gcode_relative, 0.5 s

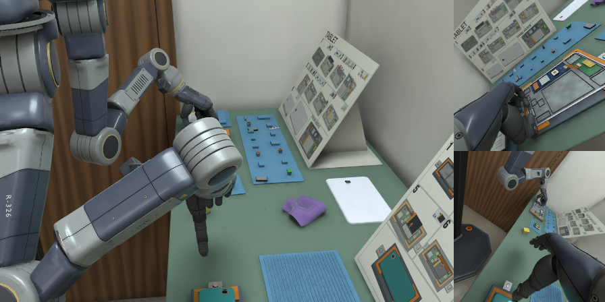R 318 -185 115, 0 9 -100, 3 100 9, 96, tips 15 -12 123, 21 106 124, 4 106 125, -13 107 122, -28 104 102. L 323 412 24, 2 0 -100, -100 -2 -2, 7, tips 17 -31 107, 18 -62 108, 6 -44 67, -10 -42 59, -22 -40 54. Base. Camera 324 -816 559, 5 90 -44, 100 -7 -3

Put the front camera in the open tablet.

T2 G91 G1 X80.6 Y-49.7 Z13.6 A0.0 B0.0 C0.0 S7.5
T2 M100 (middle) 0.0 0.1 5.8
T2 M100 (ring) 0.1 2.2 3.9
T2 M100 (little) 0.9 1.6 3.8
